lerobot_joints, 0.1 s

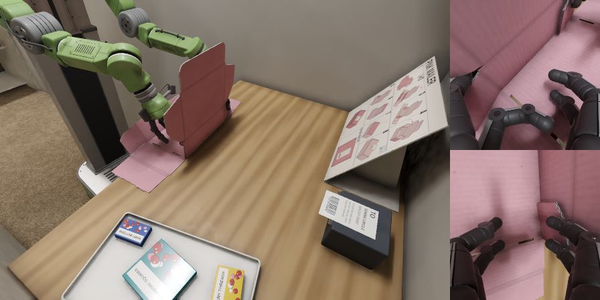R joints -15 3 51 38 32 -81 29, 624 -21 846, 35 23 -91, 92 9 38, 59, tips 19 -38 147, 18 36 147, -18 38 147, -18 -38 147. L joints 10 -17 45 59 58 -61 36, 605 159 838, 67 -41 -62, -62 -76 -17, 86, tips 18 37 140, 18 -65 146, -18 22 98, -18 46 147. Torso joints 750. Base. Camera 1096 -363 1318, -46 57 -68, 76 64 3
{"right_j1.pos": -14.6, "right_j2.pos": 3.2, "right_j3.pos": 50.8, "right_j4.pos": 38.1, "right_j5.pos": 31.7, "right_j6.pos": -81.5, "right_j7.pos": 28.5, "right_grip.pos": 46, "right_thumb_x.pos": 18.5, "right_thumb_y.pos": -38.0, "right_thumb_z.pos": 146.9, "right_index_x.pos": 18.4, "right_index_y.pos": 36.5, "right_index_z.pos": 146.5, "right_middle_x.pos": -18.4, "right_middle_y.pos": 37.9, "right_middle_z.pos": 146.7, "right_ring_x.pos": -18.4, "right_ring_y.pos": -38.5, "right_ring_z.pos": 146.6, "left_j1.pos": 10.3, "left_j2.pos": -17.2, "left_j3.pos": 45.1, "left_j4.pos": 59.2, "left_j5.pos": 58.1, "left_j6.pos": -60.8, "left_j7.pos": 36.2, "left_grip.pos": 69, "left_thumb_x.pos": 18.3, "left_thumb_y.pos": 37.5, "left_thumb_z.pos": 139.6, "left_index_x.pos": 18.4, "left_index_y.pos": -65.0, "left_index_z.pos": 145.9, "left_middle_x.pos": -18.4, "left_middle_y.pos": 21.7, "left_middle_z.pos": 97.7, "left_ring_x.pos": -18.4, "left_ring_y.pos": 46.4, "left_ring_z.pos": 147.0, "t1.pos": 750.3, "forward.pos": 0.0, "left.pos": 0.0, "turn_left.pos": 0.0}

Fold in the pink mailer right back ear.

{"right_j1.pos": -14.6, "right_j2.pos": 3.6, "right_j3.pos": 50.8, "right_j4.pos": 37.8, "right_j5.pos": 31.8, "right_j6.pos": -81.6, "right_j7.pos": 28.6, "right_grip.pos": 48, "right_thumb_x.pos": 18.5, "right_thumb_y.pos": -37.8, "right_thumb_z.pos": 146.9, "right_index_x.pos": 18.4, "right_index_y.pos": 38.6, "right_index_z.pos": 146.6, "right_middle_x.pos": -18.4, "right_middle_y.pos": 37.6, "right_middle_z.pos": 146.7, "right_ring_x.pos": -18.4, "right_ring_y.pos": -39.0, "right_ring_z.pos": 146.4, "left_j1.pos": 9.8, "left_j2.pos": -16.9, "left_j3.pos": 43.2, "left_j4.pos": 58.5, "left_j5.pos": 56.4, "left_j6.pos": -58.0, "left_j7.pos": 33.6, "left_grip.pos": 66, "left_thumb_x.pos": 18.3, "left_thumb_y.pos": 37.9, "left_thumb_z.pos": 139.9, "left_index_x.pos": 18.4, "left_index_y.pos": -61.2, "left_index_z.pos": 147.0, "left_middle_x.pos": -18.4, "left_middle_y.pos": 21.6, "left_middle_z.pos": 97.7, "left_ring_x.pos": -18.4, "left_ring_y.pos": 46.4, "left_ring_z.pos": 148.6, "t1.pos": 749.3, "forward.pos": 0.1, "left.pos": 0.0, "turn_left.pos": 0.0}
